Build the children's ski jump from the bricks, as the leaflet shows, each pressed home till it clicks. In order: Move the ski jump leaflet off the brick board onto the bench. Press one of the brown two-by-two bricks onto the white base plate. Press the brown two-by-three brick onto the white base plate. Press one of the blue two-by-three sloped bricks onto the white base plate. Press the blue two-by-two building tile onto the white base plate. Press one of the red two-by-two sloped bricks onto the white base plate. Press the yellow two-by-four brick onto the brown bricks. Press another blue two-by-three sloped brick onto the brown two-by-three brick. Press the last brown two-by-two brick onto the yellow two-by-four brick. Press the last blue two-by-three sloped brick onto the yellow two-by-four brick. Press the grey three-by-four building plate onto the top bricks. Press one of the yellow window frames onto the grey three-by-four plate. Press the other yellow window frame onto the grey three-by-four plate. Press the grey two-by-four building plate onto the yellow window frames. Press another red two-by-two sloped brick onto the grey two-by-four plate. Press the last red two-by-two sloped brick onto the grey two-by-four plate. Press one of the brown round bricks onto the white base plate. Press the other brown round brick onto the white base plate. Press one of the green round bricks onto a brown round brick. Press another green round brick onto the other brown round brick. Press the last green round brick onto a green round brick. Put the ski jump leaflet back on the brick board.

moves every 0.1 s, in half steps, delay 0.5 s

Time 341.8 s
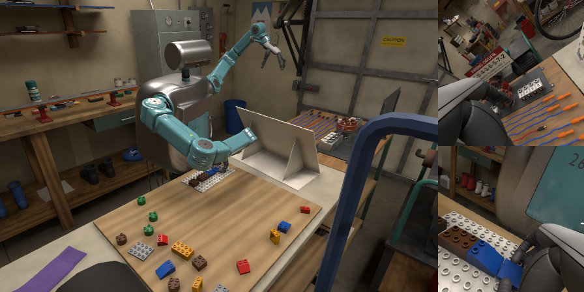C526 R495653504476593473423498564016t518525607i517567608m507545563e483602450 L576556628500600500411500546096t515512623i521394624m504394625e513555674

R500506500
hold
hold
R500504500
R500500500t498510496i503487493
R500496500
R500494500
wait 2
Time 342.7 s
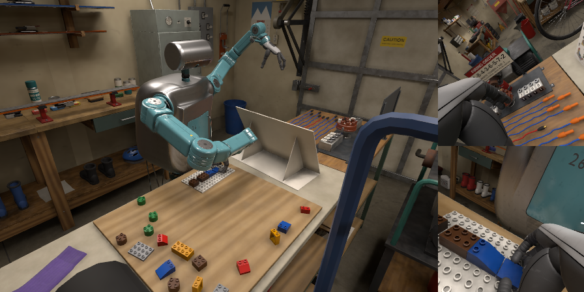C526 R496653503476593474423498564016t518525606i517567608m507545563e483602451 L576556628500600500411500546096t515512623i521394624m504394625e513555674

hold
R498500504497510494500
R494500505498520489500
R496502504498516491500
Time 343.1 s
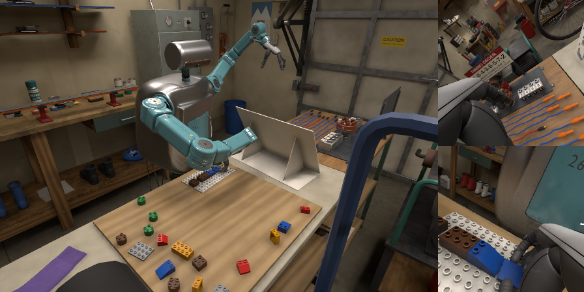C526 R496652503476593473423498564016t516525607i518567608m507545563e483601450 L576556628500600500411500546096t515512623i521394624m504394625e513555674

R497506500
R500504497
R502502493
R503500494
R504500499
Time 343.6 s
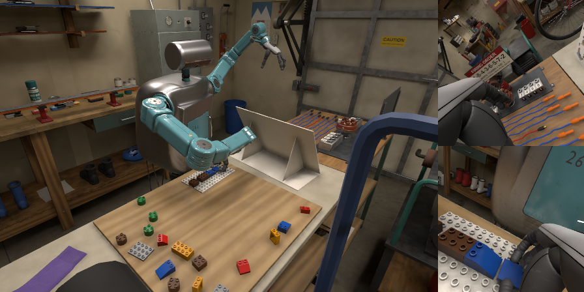C526 R495652504478594474429503570016t516525607i518567608m507545563e481601448 L576556628500600500411500546096t515512623i521394624m504394625e513555674

R503500503
R497500506t501510495
R496500501
R499502496
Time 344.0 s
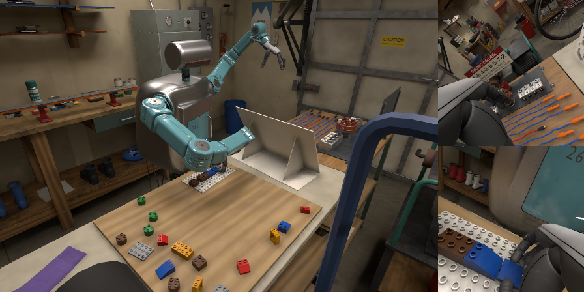C526 R495653503478594474430503571016t516525607i518567608m507545563e481601448 L576556628500600500411500546096t515512623i521394624m504394625e513555674

R503502497
R504502502
R504504502
R501506501
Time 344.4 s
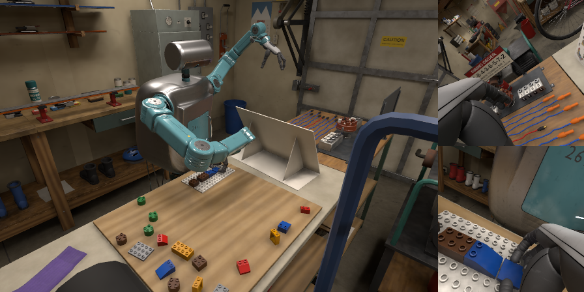C526 R495653504478594474430503571016t516525607i518567608m507545563e481601448 L576556628500600500411500546096t515512623i521394624m504394625e513555674

hold
hold
R501502501t501508498i501490496
R501500501t500503499i500496499
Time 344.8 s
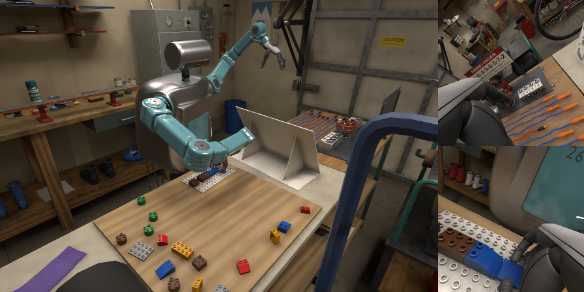C526 R495653503478594474429503571016t516525607i519567608m507545563e481602448 L576556628500600500411500546096t515512623i521394624m504394625e513555674

Rt500499500i500501500
Rt500498500
Rt500497500i500502500
Rt499497500i500503500
Rt499495500i499506500m500500502
Rt500497500m500499505
Ri498503500m500498507
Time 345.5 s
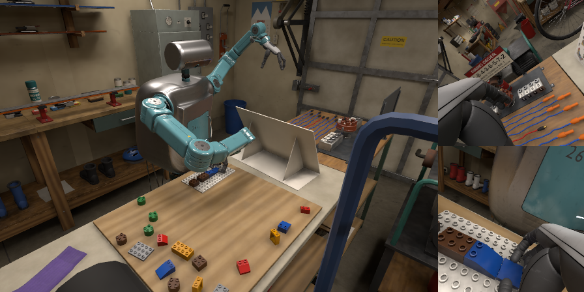C526 R495653504478594474429503571017t517525607i519568608m507545563e481602448 L576556628500600500411500546096t515512623i521394624m504394625e513555674

Rm500499507
R500494500503500503500i498501500m500500506
R501490499506500503500t500503500i499497500m500500504
R500488497t501509500i501491500
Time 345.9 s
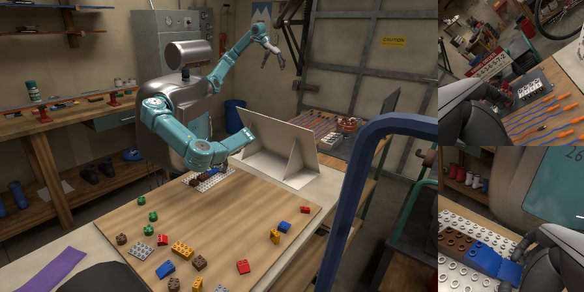C526 R495653504478594474430503571024t516520607i518573608m507545565e481602448 L576556628500600500411500546096t515512623i521394624m504394625e513555674

R499490499501502501500t501511500i501488500
R501494501t501510500i502488500
R506498503i501495500
R507498505t500504500i500496500
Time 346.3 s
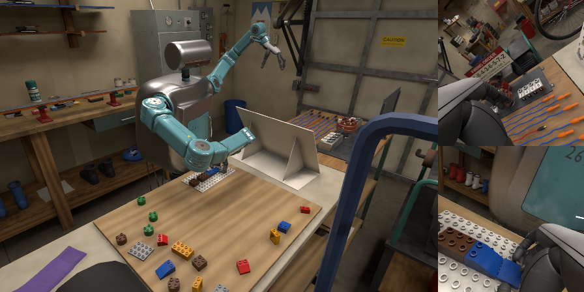C526 R495653504477594475429501571024t516519607i516574608m507543572e481602448 L576556628500600500411500546096t515512623i521394624m504394625e513555674

R507500505i500499500
R503506503t500497498i501495498
R501512501t500498499i500499499
R500518500t500501500i500499500
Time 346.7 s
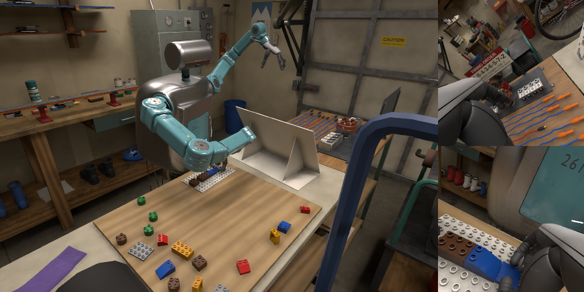C526 R496651504476594477430500572007t517531607i518561608m507543574e481601448 L576556628500600500411500546096t515512623i521394624m504394625e513555674

R500520500t501505498i501496498m500500499
R500520500t501510496i501492496m500500497
R499524499t501511496i502490495
Rt500507498i501495498m500500497
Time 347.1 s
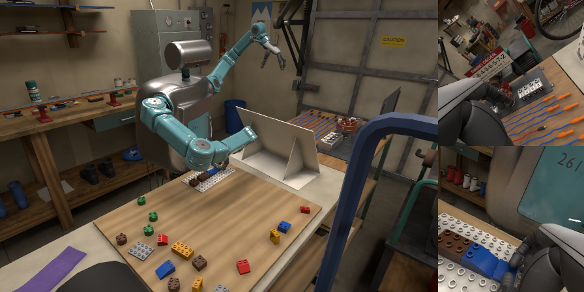C526 R497652504476594477430500572003t517532606i519558607m507543574e482602449 L576556628500600500411500546096t515512623i521394624m504394625e513555674

Rt499503501i500499501m500500497
Rt499501502i499501502m500500497
Rt499499503i499503503m500500497
Rt499498503i499504503m500500497
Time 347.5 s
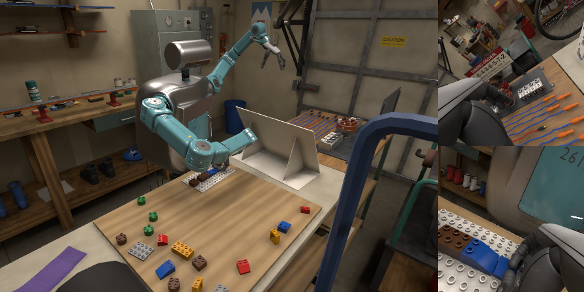C526 R497654505476594477430500571000t519538602i520552603m507543572e482603449 L576556628500600500411500546096t515512623i521394624m504394625e513555674

R496510498i499504504m500500499
R496500498t499496504i499506504m500500502
R496492498t498495504i498507504m500500505e501488499
R499486499i499506503
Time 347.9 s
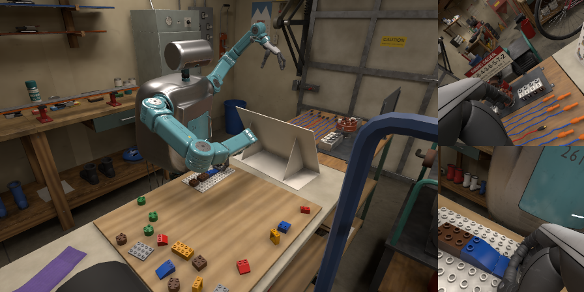C526 R497654505476594477430500571000t519539602i520552603m507543568e482603449 L576556628500600500411500546096t515512623i521394624m504394625e513555674

R500484500503500497500t499497502i499504502
R499484499509500492500m499500502
R497484497513500485500i500501500m499500502
R496482496518500481500m500500502
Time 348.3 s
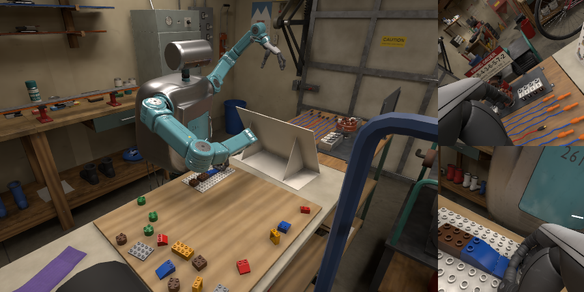C526 R497653505476594477430500571000t518537605i519557606m507543569e482602449 L576556628500600500411500546096t515512623i521394624m504394625e513555674

R497482497521500478500m500500502
R497484497521500481500
R497486497518500484500
R497488497515500486500
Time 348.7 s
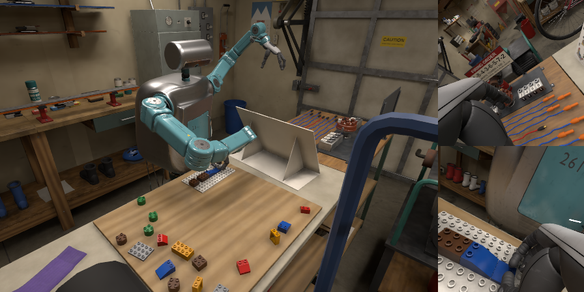C526 R497650504480596480430500571003t517534607i518560608m506543572e479600446 L576556628500600500411500546096t515512623i521394624m504394625e513555674

R499492499510500491500
hold
hold
R500500500
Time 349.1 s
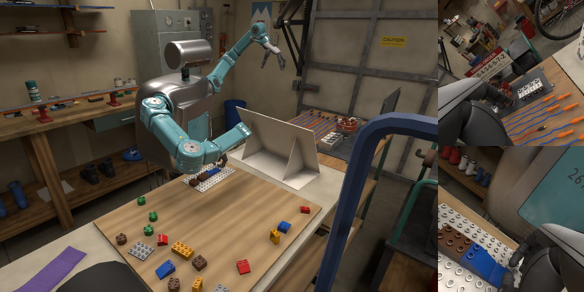C526 R497647504494600494430500571003t517534607i518560608m506543574e471600440 L576556628500600500411500546096t515512623i521394624m504394625e513555674

hold
hold
Rt500497504i499503505m500500504
Rt500485514i499517516m499505523
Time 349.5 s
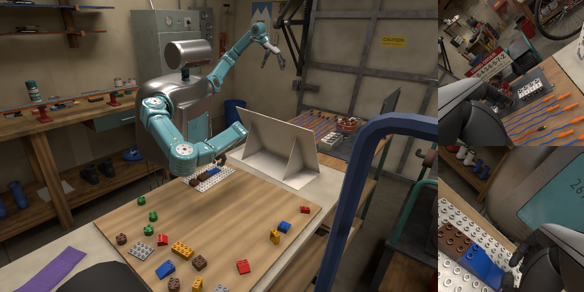C526 R497645504500600500430500571003t517534607i518560608m506543574e468600438 L576556628500600500411500546096t515512623i521394624m504394625e513555674

Rt501471517i501533517m498529544
Rt499461512i503538510m498552545
Ri505527501m501552527
Rt498483499i505512498m502537507
Rt498493498i504504499m502519500
hold
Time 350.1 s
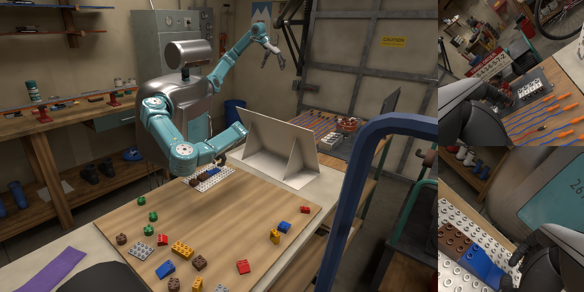C526 R497645504500600500430500571018t518525616i517571620m506544589e468600438 L576556628500600500411500546096t515512623i521394624m504394625e513555674

hold
hold
R510498491500510500500
R525496480500520500500t500508502i500497501m500497500
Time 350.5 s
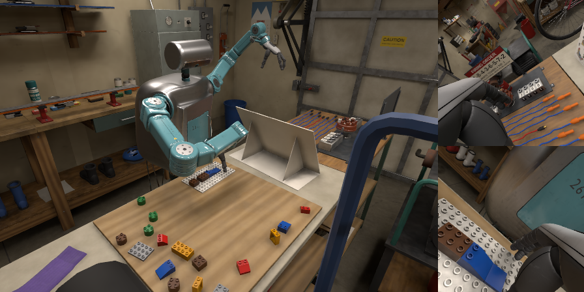C526 R497645504500600500430500571096t516490624i522604625m506601626e469600438 L576556628500600500411500546096t515512623i521394624m504394625e513555674

R535494470500530500500t500514501i500492501m500491499
R540494466500534500500t500516501i500489501m500488500
R544492465500538500500t500512500i500488500m500488500
R545492464500540500500t500512500i500489500m500488500e485486487
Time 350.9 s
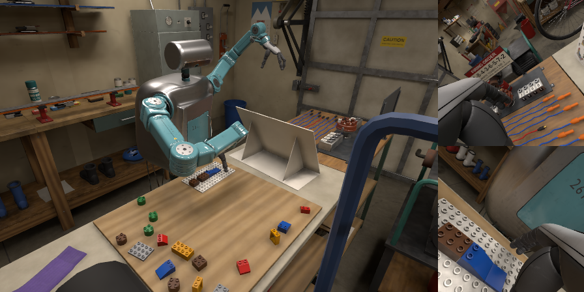C526 R497645504500600500430500572096t515488623i524606624m506607626e468600438 L576556628500600500411500546096t515512623i521394624m504394625e513555674

R545492464499540499500t500513500i500489500m500488500
R544492462499538499500t500506500i500488500m500488500
R544492462500538500500t500504500i500489500m500489500
R545492464500540500500t500503500i500495500m500495500
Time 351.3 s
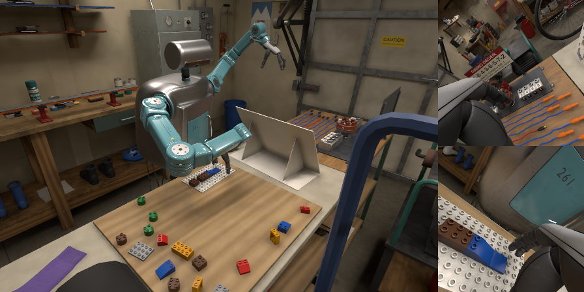C526 R504644498500600500448499585078t515503624i524596626m506597625e464599436 L576556628500600500411500546096t515512623i521394624m504394625e513555674

R545492464500540500500i500497500m500496500
R545492464499538499500t500501500i500498500m500499500
R545492464499538499500t501508499i500494499m500494499
R544492462500540500500t500502500i500498500m500499500
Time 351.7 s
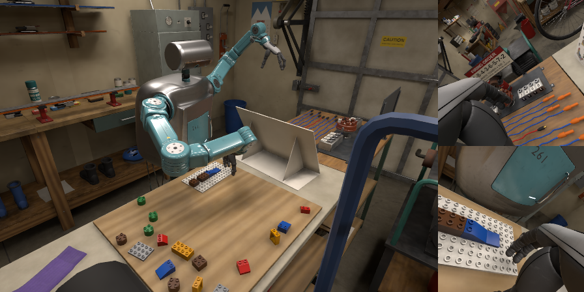C526 R514642490500600500475500597052t515514624i524581626m506582625e462596434 L576556628500600500411500546096t515512623i521394624m504394625e513555674

R544492462500540500500t500499500i500501500e497486497
R545492464499540499500t500497500
R545492464499540499500t500498500
R544494462500538500500
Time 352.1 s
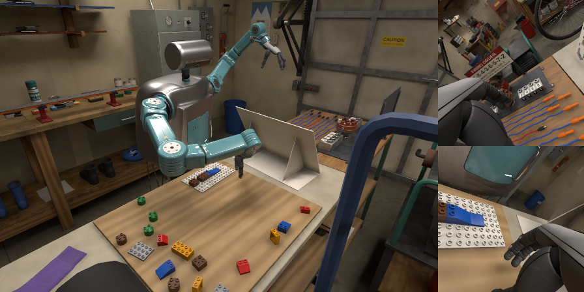C526 R523641482500600500503500600045t515517624i524576626m506577625e460595433 L576556628500600500411500546096t515512623i521394624m504394625e513555674

R545492461500538500500
R545492464499540499500
R545492464499540499500
R545492464500538500500
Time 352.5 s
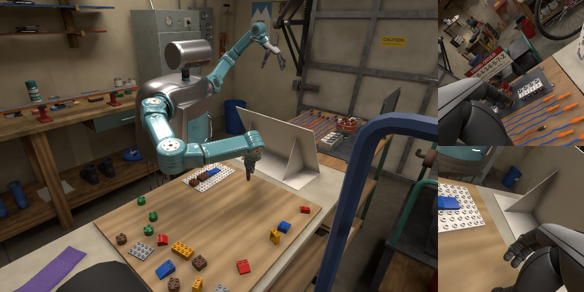C526 R534639473500600500536500593043t515518624i524576625m506576625e460593433 L576556628500600500411500546096t515512623i521394624m504394625e513555674

R545492464500538500500
R545492464499540499500e511484503
R544492462499540499500
R545490464499538499500
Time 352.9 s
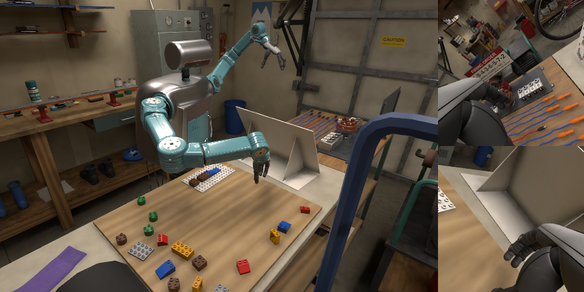C526 R544637465500600500561500579044t515517624i524576625m506576625e462592433 L576556628500600500411500546096t515512623i521394624m504394625e513555674

R545492464500538500500
R545492464500540500500
R544494462499540499500
R545494464499538499500
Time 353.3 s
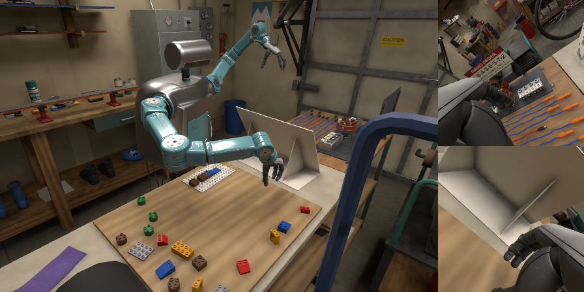C526 R552635458500600500579500561044t515517624i524576625m506576625e465590434 L576556628500600500411500546096t515512623i521394624m504394625e513555674

R545496464499538499500
R545496464500540500500
R544498465499540499500
R544502465499538499500
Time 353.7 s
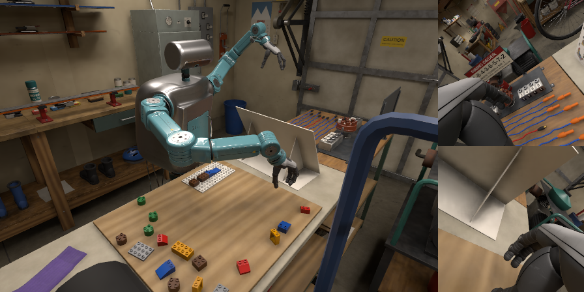C526 R563634450500600500594500533044t515517624i524576625m506576625e470588437 L576556628500600500411500546096t515512623i521394624m504394625e513555674

R538508468499532499500e536490527
R531512474500526500500
R520520484500518500500
R509528492
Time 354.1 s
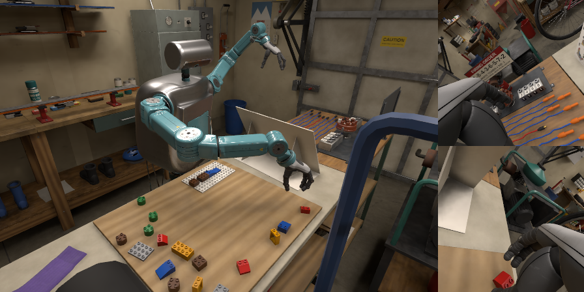C526 R572633443499600501600500508044t515517624i524576625m506576625e477586441 L576556628500600500411500546096t515512623i521394624m504394625e513555674

R503522497499502499500
hold
hold
hold
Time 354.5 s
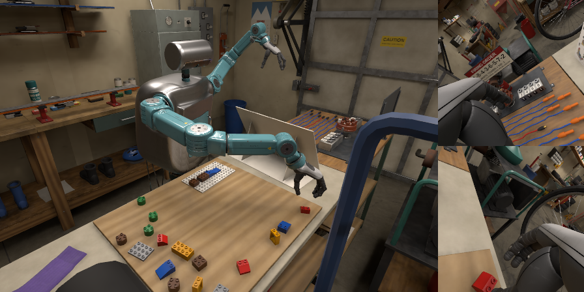C526 R579635436500600501599500485044t515517624i524576625m506576625e484585447 L576556628500600500411500546096t515512623i521394624m504394625e513555674

R499520501500502500500
R497538503500504500500
R497548503500504500500
R499544501500504500500t500503500i500497500m500497500
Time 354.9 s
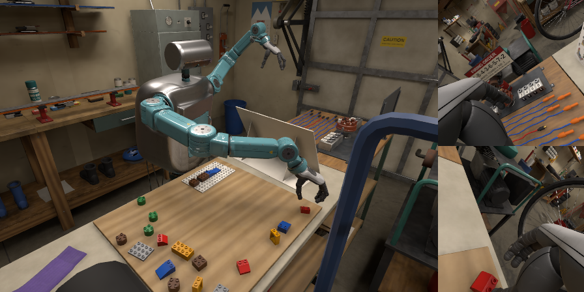C526 R580638436500600500599500484044t515517624i524576625m506576625e484587447 L576556628500600500411500546096t515512623i521394624m504394625e513555674

R500538503t500505500i500495500m500495500
R499526501i500495500
R500516500t500504500i500495500m500495500
Rt500504500i500495500m500495500
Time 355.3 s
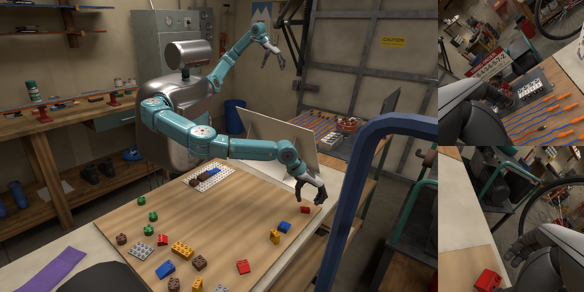C526 R579643436500600500598500482044t515517624i524576625m506576625e484590447 L576556628500600500411500546096t515512623i521394624m504394625e513555674

Ri500495500m500495500
Rt500504500i500495500m500495500
Rt500505499i500497499m500497499
Rt501520494i499491497m500492496
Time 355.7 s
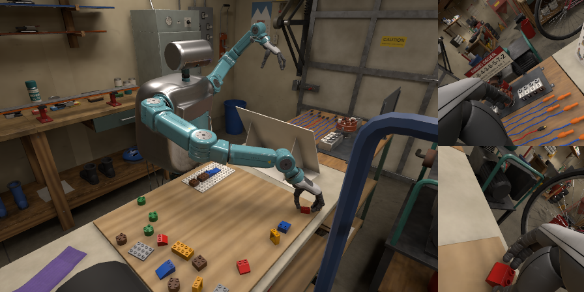C526 R579650437500600500598500481035t515522624i524571625m506571625e484593448 L576556628500600500411500546096t515512623i521394624m504394625e513555674

Rt503533488i498485495m500486493
Rt504536485i498483494m499483492
Rt504535486i497482494m499482493
R497488503500498500500
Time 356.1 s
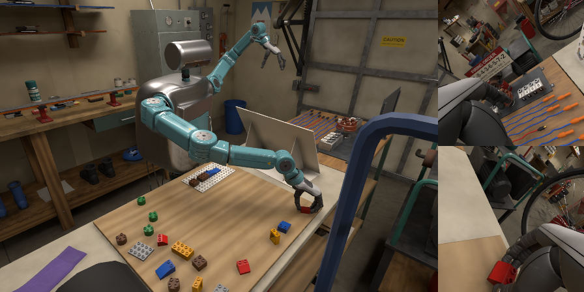C526 R579651437500600500598500481028t515523625i524567626m506567626e484593449 L576556628500600500411500546096t515512623i521394624m504394625e513555674

R491466508500492500500
R482458516500482500500
R471468527500472500500
R463480534500466500500e462490467
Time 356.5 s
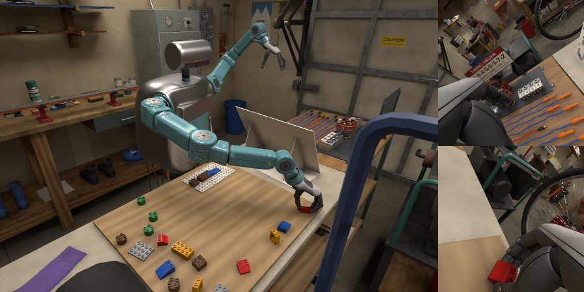C526 R579651437500600500598500481025t515526624i524566625m506567625e484593449 L576556628500600500411500546096t515512623i521394624m504394625e513555674

R460486537500462500500
R460490539501460501500
R460494539501460501500
R460496539501460501500
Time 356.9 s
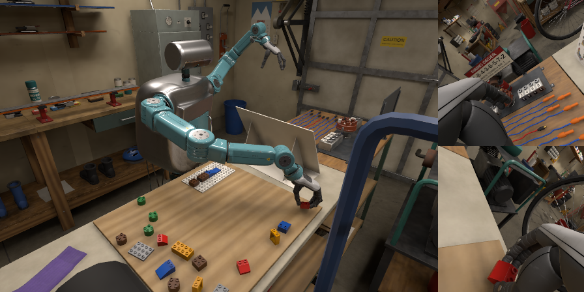C526 R577644439500600500599500490025t516526624i523566625m506566625e480590444 L576556628500600500411500546096t515512623i521394624m504394625e513555674

R459498538501460501500
R459498538500462500500
R460498539500462500500
R460498539501460501500
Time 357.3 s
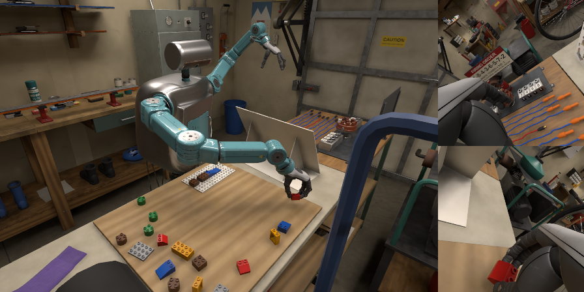C526 R568642447500600500598500517025t516526624i523566625m506566625e472590438 L576556628500600500411500546096t515512623i521394624m504394625e513555674

R459498538501460501500e488500492
R460500537501462501500
R460500537500462500500
R459500538500460500500
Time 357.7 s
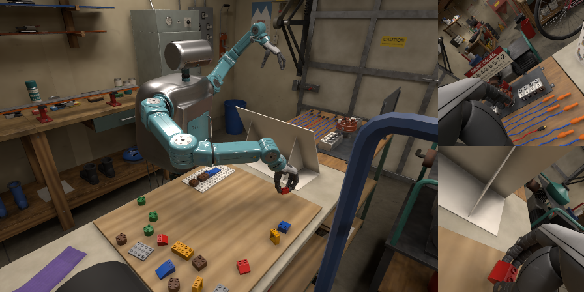C526 R560641455501600499589500545025t516526624i523566625m506566625e467592436 L576556628500600500411500546096t515512623i521394624m504394625e513555674

R459498538501460501500
R460498539501462501500
R460498539501462501500
R462500538500462500500
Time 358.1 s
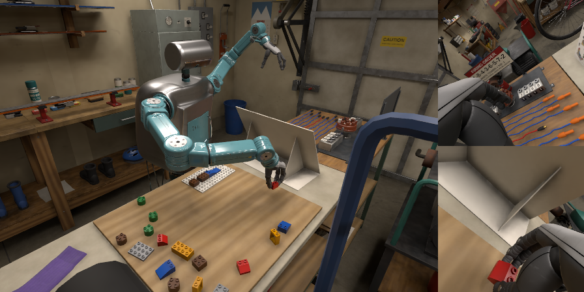C526 R551641463500600500573500568025t516526624i523566625m506566625e465593434 L576556628500600500411500546096t515512623i521394624m504394625e513555674

R462500538500460500500
R460500539500460500500e504498502
R460498539501462501500
R459498538500462503500
